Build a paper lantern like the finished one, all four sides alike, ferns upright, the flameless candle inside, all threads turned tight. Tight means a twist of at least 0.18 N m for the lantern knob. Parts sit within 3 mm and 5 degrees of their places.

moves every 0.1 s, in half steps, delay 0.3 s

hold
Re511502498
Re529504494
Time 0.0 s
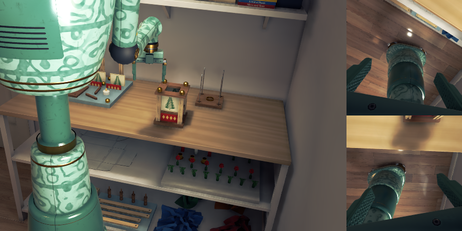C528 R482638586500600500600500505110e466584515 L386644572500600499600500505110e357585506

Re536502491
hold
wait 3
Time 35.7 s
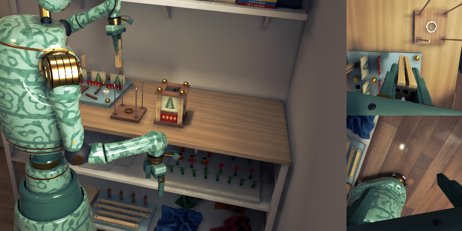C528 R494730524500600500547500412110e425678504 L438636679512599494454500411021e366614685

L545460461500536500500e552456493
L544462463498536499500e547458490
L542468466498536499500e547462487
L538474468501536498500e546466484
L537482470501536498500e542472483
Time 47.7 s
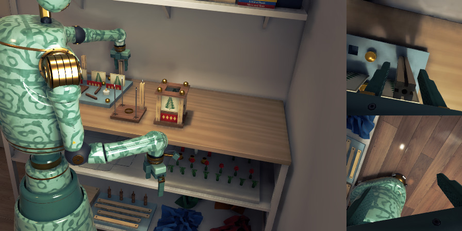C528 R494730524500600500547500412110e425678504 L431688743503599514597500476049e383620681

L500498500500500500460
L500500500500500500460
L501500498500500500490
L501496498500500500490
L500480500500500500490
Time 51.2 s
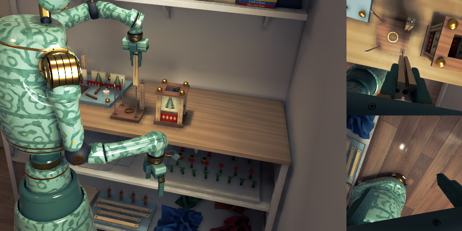C528 R494730524500600500547500412110e425678504 L465640629503599514598500480021e409585669

hold
L498504499500498500500
L498512499
L500514500
L500516500
L498516499
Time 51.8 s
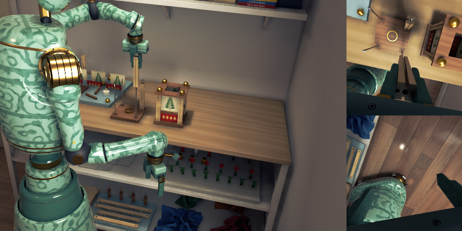C528 R494730524500600500547500412110e425678504 L465641629503599514598500481021e410586669

L498514499
L500508500
hold
hold
L498520499
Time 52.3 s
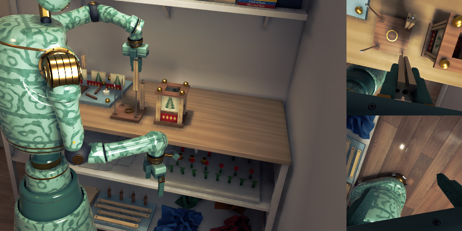C528 R494730524500600500547500412110e425678504 L465646629503599514598500481021e410588669

L498544499
L500566500
L500578500500500500500
L499586502e506564499
L499586502e501566498
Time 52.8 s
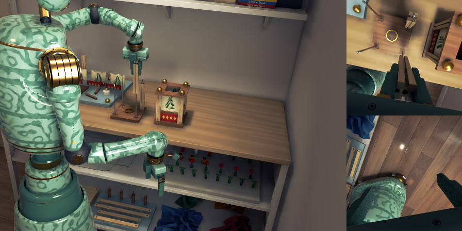C528 R494730524500600500547500412110e425678504 L465653629503599514598500481021e411594670

L500582500e501558496
L500576500e500550493
L499560502e498540496
L499538502e497528498
L499524502
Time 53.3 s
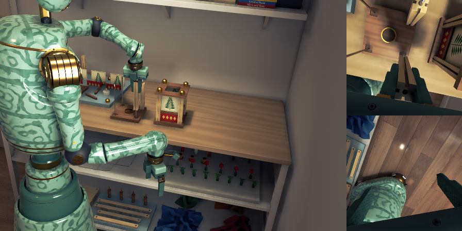C528 R494730524500600500547500412110e425678504 L465674629502599514598500481021e411607669

L500514500
L500508500
hold
hold
L499502502500498500528
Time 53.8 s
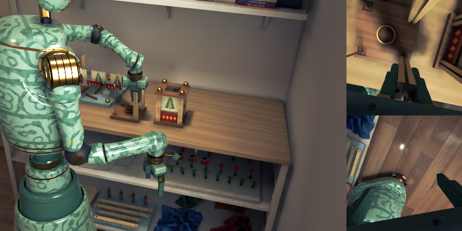C528 R494730524500600500547500412110e425678504 L465685629503599514598500481022e411615668

hold
hold
hold
L501488498
L501470498
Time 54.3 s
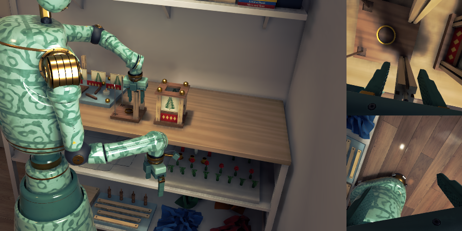C528 R494730524499600500547500412110e425678504 L465685629502599514598501482049e411615668

L498448499
L498430499
L496426502
L490432510
L480448528
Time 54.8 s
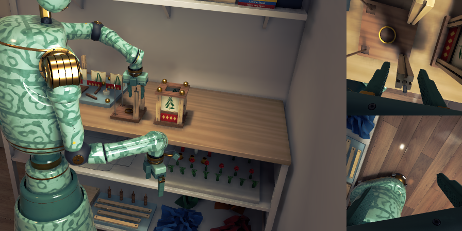C528 R494730524500600500547500412110e425678504 L465677629503599514598500482049e411611669

L466470547500502500500
L451484564
L442490576
L440494583
L439494584
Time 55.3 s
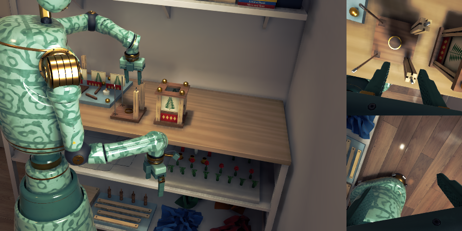C528 R494730524499600500547500412110e425678504 L460663637503599514598500481049e405600674

L440494583
L440494583502502501500
L438494581
L437494583
L440492583
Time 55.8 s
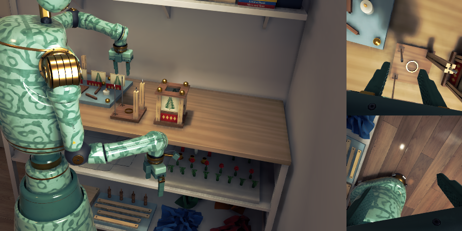C528 R494730524499600500547500412110e425678504 L441661662503599514598500480049e374600685

L440492583
L438494581
L440494583502502501500
L440494583
L440492583
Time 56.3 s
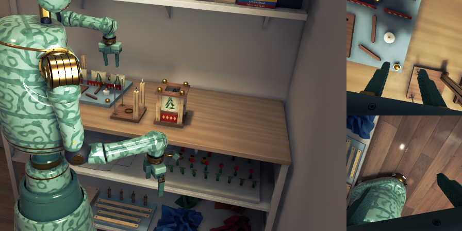C528 R494730524499600500547500412110e425678504 L424659685503599514598500480049e350601685

L440492583
L440494583
L440494583
L442494579
L448506568
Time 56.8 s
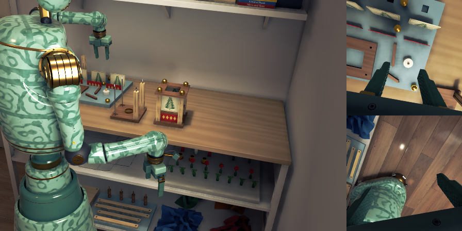C528 R494730524500600500547500412110e425678504 L408658705503599514598500478049e338601681

L460524552502502501500
L475534534
L491534516
L498524503
L500510500
